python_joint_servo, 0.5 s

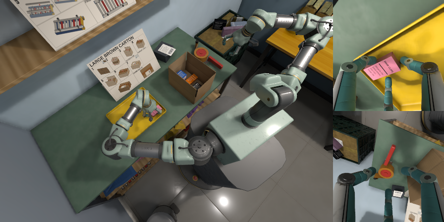R joints 141 67 -124 123 -111 95 114, 441 -343 1050, 35 0 -94, 0 100 0, 65, tips 0 -40 147, 35 20 147, -35 20 146. L joints 81 58 -87 118 -122 95 130, 428 249 846, 2 -15 -99, -15 98 -15, 61, tips 0 39 147, 34 -19 146, -33 -19 147. Torso joints 306. Base. Camera 9 359 1782, 36 -18 -91, -54 -84 -5
right.servo_j([2.462, 1.162, -2.158, 2.148, -1.945, 1.653, 1.987])
right.gripper.move(0.065)
right.move_thumb(0.000, -0.040, 0.147)
right.move_index(0.035, 0.020, 0.147)
right.move_middle(-0.035, 0.020, 0.146)
left.servo_j([1.408, 1.012, -1.525, 2.062, -2.133, 1.663, 2.260])
left.gripper.move(0.061)
left.move_thumb(0.000, 0.039, 0.147)
left.move_index(0.034, -0.019, 0.146)
left.move_middle(-0.033, -0.019, 0.147)
torso.move(0.306)
base.move(0.000, 0.000, 0.000)

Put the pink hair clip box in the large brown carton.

right.servo_j([2.463, 1.162, -2.157, 2.149, -1.946, 1.653, 1.987])
right.move_thumb(0.000, -0.041, 0.147)
right.move_index(0.035, 0.021, 0.147)
left.servo_j([1.405, 1.015, -1.524, 2.070, -2.136, 1.662, 2.267])
left.gripper.move(0.060)
left.move_thumb(0.000, 0.036, 0.147)
left.move_index(0.032, -0.018, 0.146)
left.move_middle(-0.031, -0.018, 0.147)
